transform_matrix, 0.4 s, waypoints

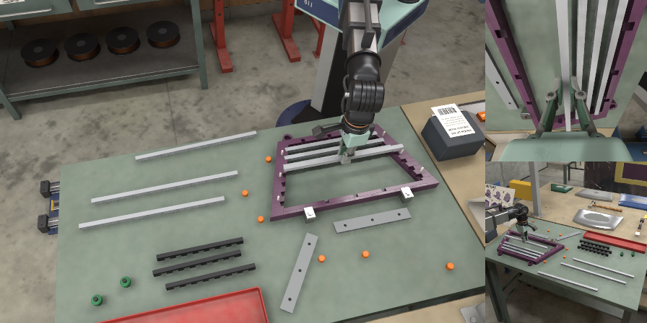R 521 372 68, 0 0 -100, -55 -83 0, 11. Base. Camera 1166 628 965, -40 -40 -82, -70 71 -1
matrix: 0.835 -0.551 0.000 0.521 -0.551 -0.835 -0.001 0.372 0.000 0.001 -1.000 0.068; gripper: 0.011
base: 0.000 0.000 0.000

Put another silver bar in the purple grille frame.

matrix: 0.835 -0.551 0.000 0.521 -0.551 -0.835 -0.001 0.372 0.000 0.001 -1.000 0.039; gripper: 0.000
